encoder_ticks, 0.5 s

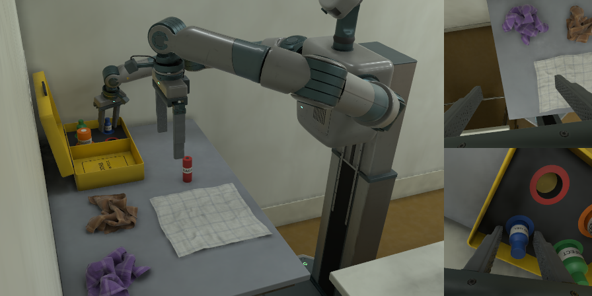R joints 70 53 -79 46 -110 71 -115, 692 -697 60, 10 -24 -96, 93 37 0, 55. L joints 120 29 -105 74 -65 98 -136, 678 211 466, 0 0 -100, 0 -100 0, 128. Torso joints 764. Base. Camera 973 1223 1045, -34 -80 -49, -93 37 4
2840,2648,1154,2577,800,2855,742,55,3417,2379,854,2894,1309,3158,496,128,764,0,0,2048

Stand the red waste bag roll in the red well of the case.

2898,2706,1155,2718,789,2947,806,55,3417,2379,854,2895,1309,3157,496,128,764,0,0,2048
